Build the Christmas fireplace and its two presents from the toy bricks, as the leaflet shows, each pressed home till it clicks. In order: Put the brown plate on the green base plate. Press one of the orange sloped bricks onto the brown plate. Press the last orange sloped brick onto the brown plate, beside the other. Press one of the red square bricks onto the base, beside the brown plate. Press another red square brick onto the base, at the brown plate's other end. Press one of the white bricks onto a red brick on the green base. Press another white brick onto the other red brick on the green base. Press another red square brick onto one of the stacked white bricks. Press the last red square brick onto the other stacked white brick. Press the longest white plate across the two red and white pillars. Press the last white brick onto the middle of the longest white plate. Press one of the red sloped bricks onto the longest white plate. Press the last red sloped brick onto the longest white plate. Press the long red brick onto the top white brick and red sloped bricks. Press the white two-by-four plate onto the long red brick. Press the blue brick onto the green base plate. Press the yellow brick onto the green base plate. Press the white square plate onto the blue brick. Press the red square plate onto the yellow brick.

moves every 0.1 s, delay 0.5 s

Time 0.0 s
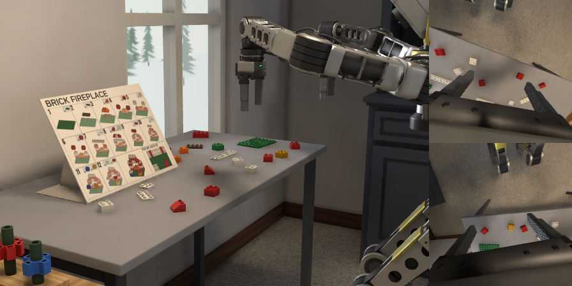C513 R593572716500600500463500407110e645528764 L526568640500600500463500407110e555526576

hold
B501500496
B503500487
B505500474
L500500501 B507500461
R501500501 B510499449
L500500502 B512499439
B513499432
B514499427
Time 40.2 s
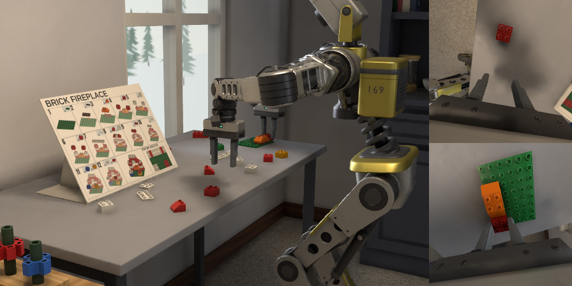C513 R550620782500600500420500560030e613542810 L507610639500600500412500548049e537546575

hold
hold
R501501500
R501497499
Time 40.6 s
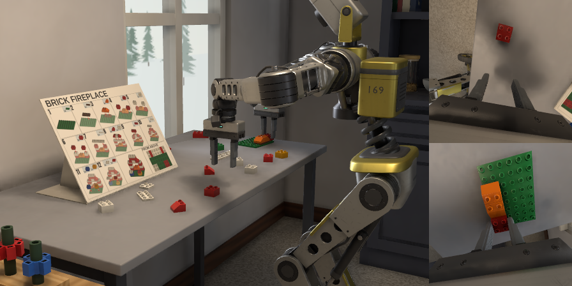C513 R550620782500600500420500560030e613542811 L506610639500600500412500548049e537547575

hold
R500499500
R500502500
R500503500
R500503500
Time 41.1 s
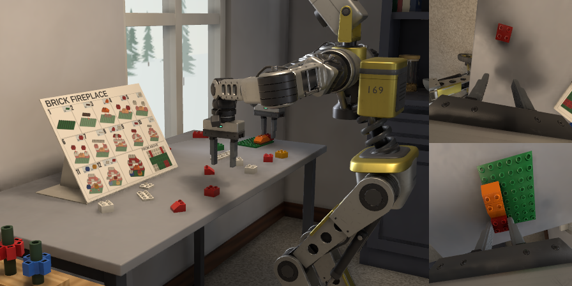C513 R551620782500600500420500560030e613542811 L506610639500600500412500548049e537547575

R500505500
R500508500
R500511500
R500507500
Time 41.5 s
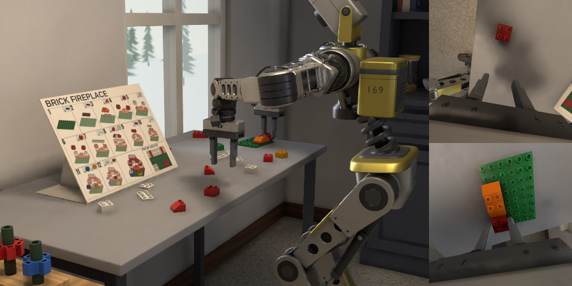C513 R551620782500600500420500560030e613542811 L506610639500600500412500548049e537546575

R500502500
hold
hold
hold
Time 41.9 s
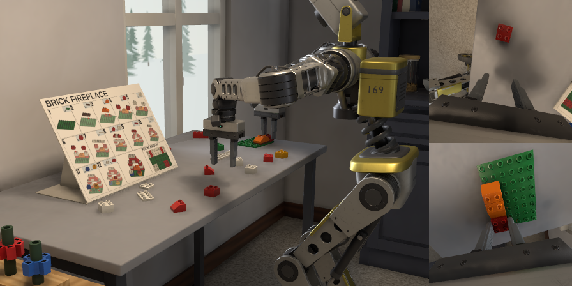C513 R551621782500600500420500560030e613543810 L507610639500600500412500548049e537546575

R500501500499500500520
hold
hold
R500501500500500500500
R500493500 L498499494
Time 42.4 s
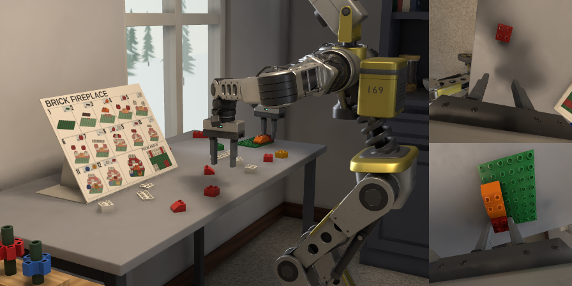C513 R550621782500600500420500560030e613543810 L506610639500600500412500548049e537546575

R501481499500499500500 L494498483499500500500
R502469491500496500500 L489497471497500502500
R504463478500493500500e500483499 L485498461494500504500
R507463467500488500500 L484503460493500504500
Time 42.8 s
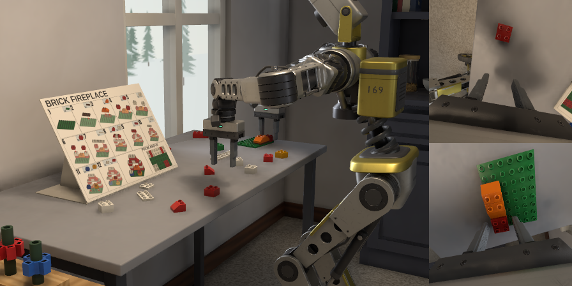C513 R550621782500600499420500560050e613543811 L506610639500600500412500548049e537546575

R509467458500483500500 L487510466494500503500
R510472454500478500500 L491514477496500502500
R510476451501474499500 L495515489
R511478450500472499500 L498512497
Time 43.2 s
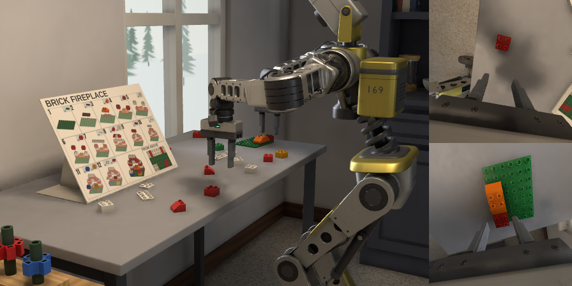C513 R551612779499600499418500557050e614539811 L503609631498600497412500548049e545551571

R511479450500472499500e469483487 L500506499
R511480450500474500500e467480483
R510480450500478500500e465480480
R510482453499483500500e466483477
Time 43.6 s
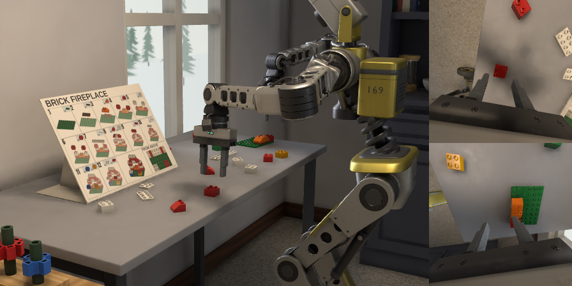C513 R555598761499600500406499533050e608532808 L499613618495599490412500548049e549552570

R509485459499489500500e470485476
R507489467499494500500
R504491477499496499500
R502495486
